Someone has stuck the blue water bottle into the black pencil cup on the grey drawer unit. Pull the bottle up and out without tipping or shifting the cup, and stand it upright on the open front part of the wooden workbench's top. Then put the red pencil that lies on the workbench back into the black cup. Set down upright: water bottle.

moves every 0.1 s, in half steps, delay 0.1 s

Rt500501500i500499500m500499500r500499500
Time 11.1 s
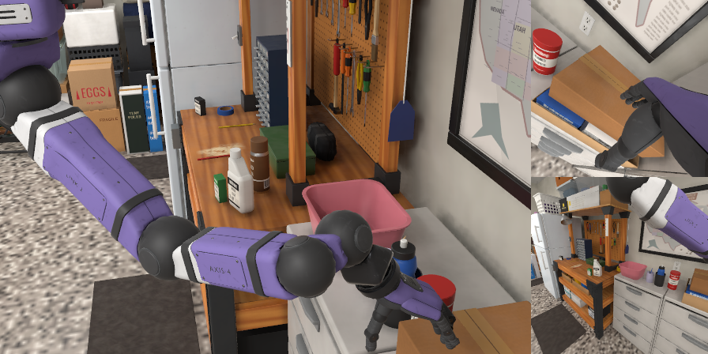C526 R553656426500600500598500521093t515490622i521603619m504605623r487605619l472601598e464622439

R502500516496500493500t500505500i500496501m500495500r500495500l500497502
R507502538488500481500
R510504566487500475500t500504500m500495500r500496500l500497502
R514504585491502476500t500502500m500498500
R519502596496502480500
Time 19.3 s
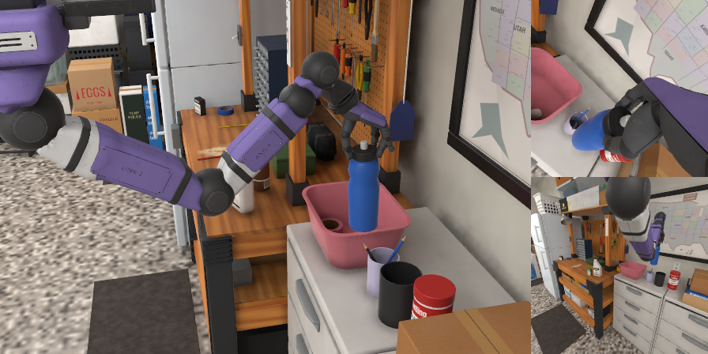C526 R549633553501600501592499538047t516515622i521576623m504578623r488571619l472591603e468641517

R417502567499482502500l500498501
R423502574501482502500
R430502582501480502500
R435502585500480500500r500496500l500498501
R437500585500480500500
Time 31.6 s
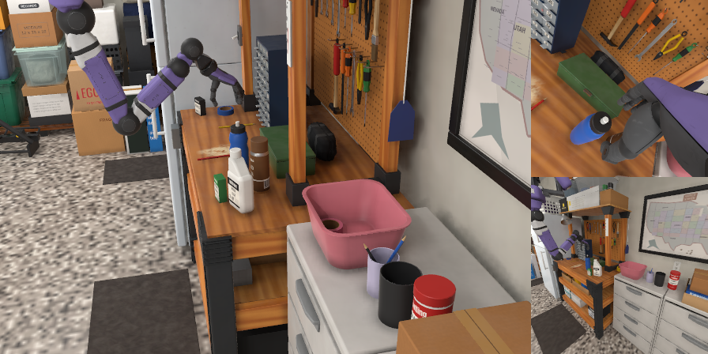C526 R462671754500600500596500529068t515506622i521589623m504589623r487590619l472590604e377674724

B463561441
B459561441
B455560440
B453558440
B450555440
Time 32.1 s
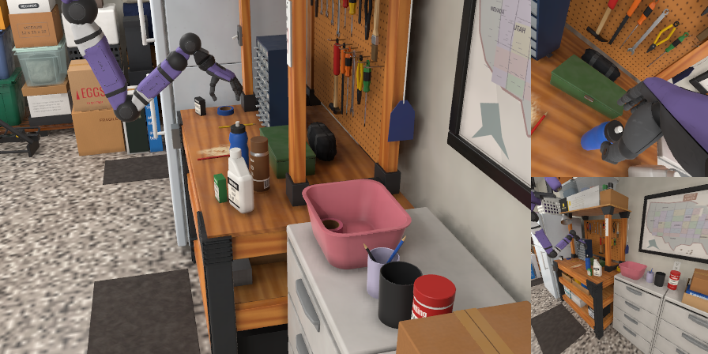C526 R459671767500600500600500506068t515506622i521589623m504589623r487590619l472590604e370674757

B448553440
B446551440
B444547440
B444543441
B444539443
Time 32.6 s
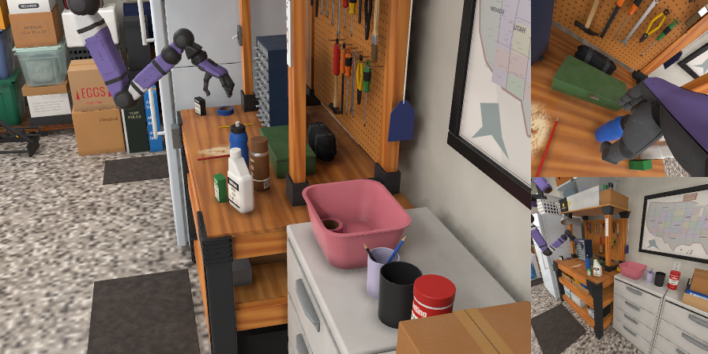C526 R450671780500600500599500484068t515506622i521589623m504589623r487590619l472590604e361674790

B443535444
B444532445
B446529447
B447525449
B449521451
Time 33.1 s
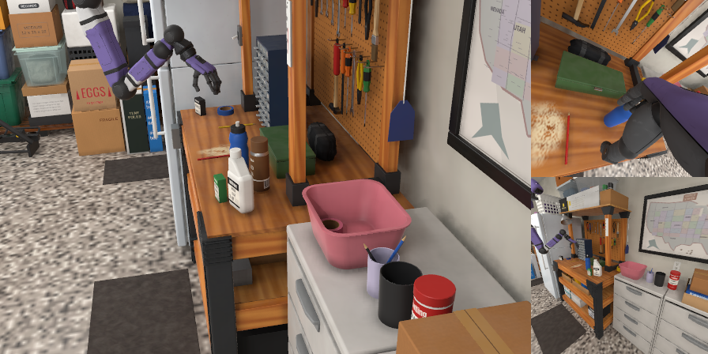C526 R438671790500600500593500464068t515506622i521589623m504589623r487590619l472590604e352674819

B452518453
B455515455
B457512458
B461510461
B464509464
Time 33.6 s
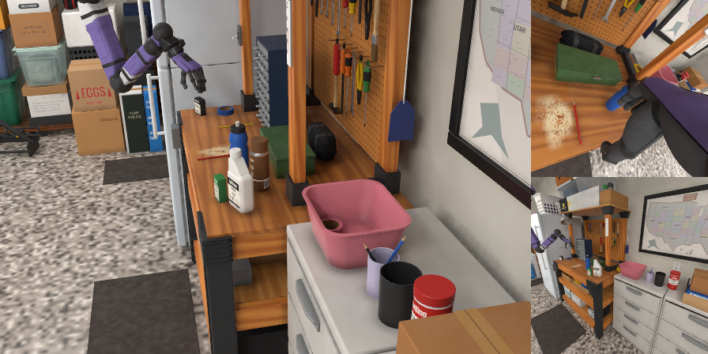C526 R424671797500600500586500449068t515506622i521589623m504589623r487590619l472590604e345674840

B467507466
B471504469
B475503473
B478503477
B481502480
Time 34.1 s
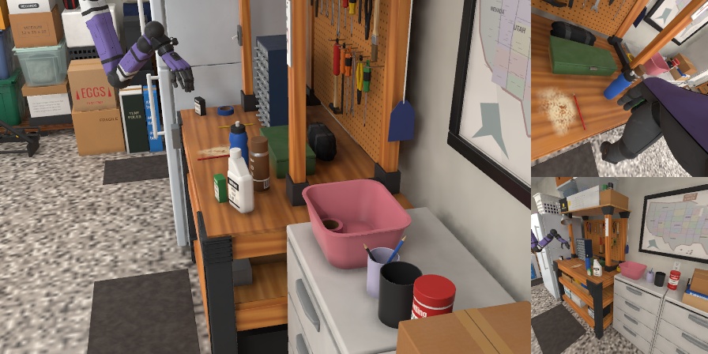C526 R414671801500600500580500439068t515506622i521589623m504589623r487590619l472590604e340674853

B484501483
B488501487
B492501490
B495500494
hold
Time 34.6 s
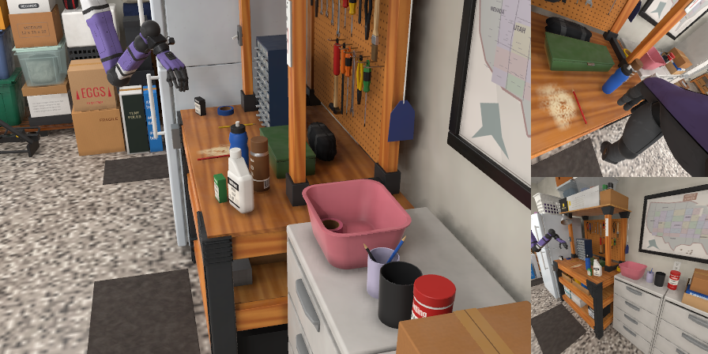C526 R410671803500600500577500436068t515506622i521589623m504589623r487590619l472590604e338674857

hold
hold
hold
hold
Rt500498501i500502500m500496499r500499500
Rt500493501i498507499m500481496r500486499l501495502
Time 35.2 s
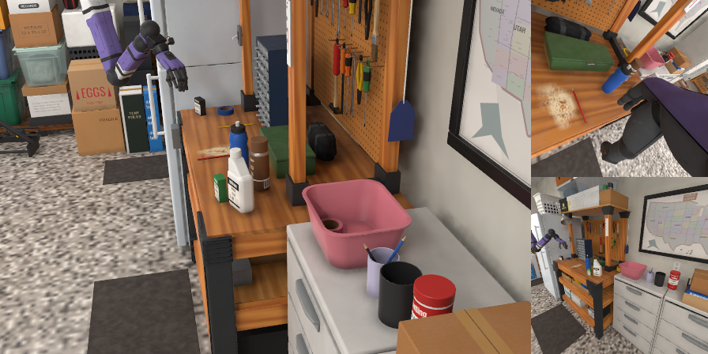C526 R410671803500600500577500436068t515506622i521590623m504588623r487590619l472590604e338674857

Rt500488500i496511497m501465486r501463490l503473501
Rt500487499i495511496m502457471r503452475l507453488
Rt500490499i497508497r503459467l508452470
Rm501485483r503478473
Rm501494492l504488477
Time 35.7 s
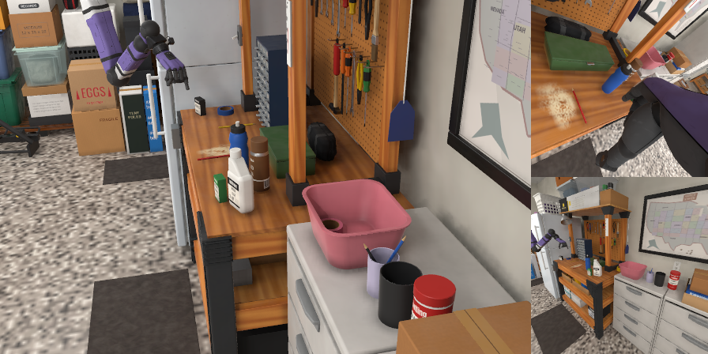C526 R410671803500600500577500436066t515491622i516603619m506541594r490535588l479536582e338674857

Rm501496492
R502504499t500505500i500496501r501498493l502499494
R509524495496500495500t500513500i499489503
R518548489493498491500t500513500m500499499
R523572485490498488500t500510498
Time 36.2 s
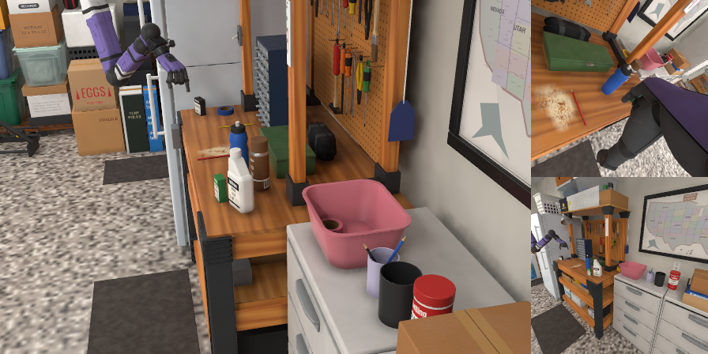C526 R412676802503600498577496436050t515500622i515595621m507537587r492532579l482533570e335676860

R530582481487500483500t500510491i500493498
R528582482492510479500t500511486i500489488
R526576482498520478500t501511487i501487484
R528574482498526478500t502512490i502490486
R526580482496530480500t502511495i502490493
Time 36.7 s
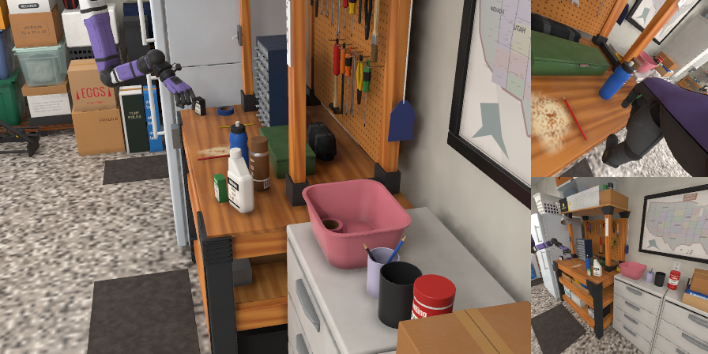C526 R420697796519598491567480428025t516517607i516579607m506536587r492532578l482533570e327678868

R526580482499532490500t501511497i501490498
R526578482507532502500t500504499i500494500
R528572482513530509500t500502499i501495499
R525568485514530513500t500501500i500497500
R520566490513528517500
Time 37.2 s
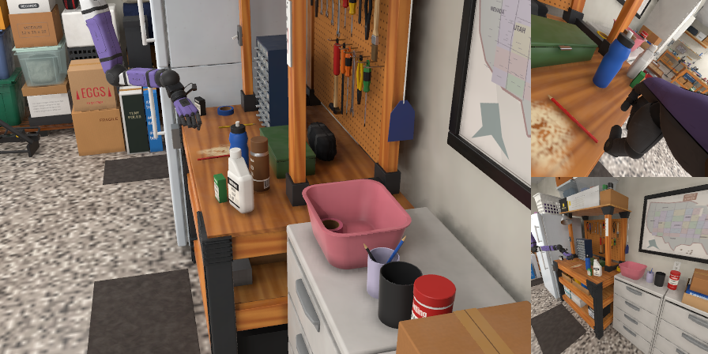C526 R426718792515599493544487411011t517526604i517569605m507536587r492532578l482533570e338676864

R517560493514528519500t500499500i500498500
R510550493511524518500t500504498i501494497m500499498r500499497l500499498
R507536496507516517500t500500499i500498499m499500500r500499499l500500501
R502520499503508512500t500501500i500501500m500501500l500500501
Rm500501501
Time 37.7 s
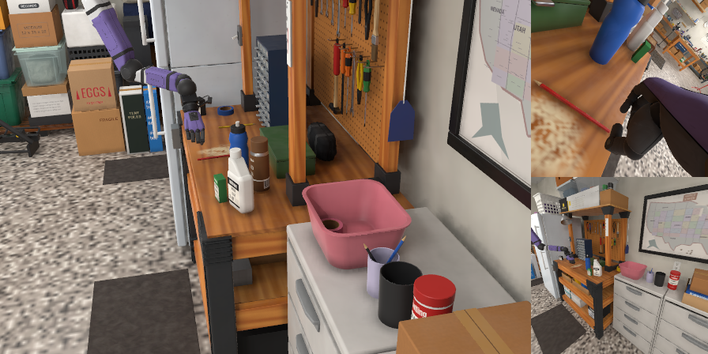C526 R429729791500600500528500404008t517528603i518566604m506536586r492531578l482532570e354670860

hold
hold
R502522499
R506544500
R506554500
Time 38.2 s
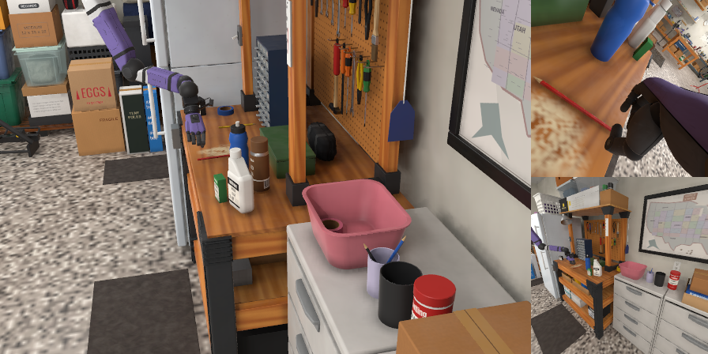C526 R429735791499600500528500404009t517528604i518567605m506536587r492531578l482532570e355669859

R506552500499500498500
R502542499
R500528500
R499520498
R499520498
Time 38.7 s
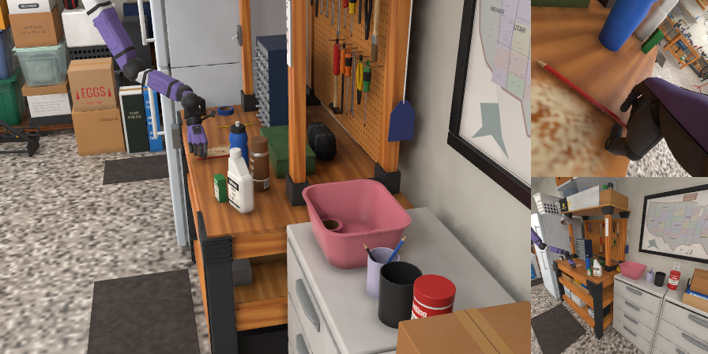C526 R430745791500600500528500404009t517528604i518567605m506536587r492531578l482532570e356668858

R500512500
hold
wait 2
R498506501
R498510501
Ri499501501
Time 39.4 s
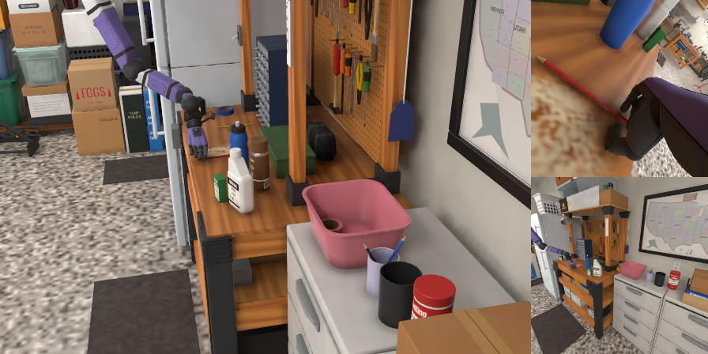C526 R430746790501600500527499404008t517528604i518567604m506536587r492531578l482532570e356668858

R499508502i499501502
hold
Ri499502503
Rt501504501i500498502
Rt500505500i500497501
Ri500496500
Rt500503500i501496500
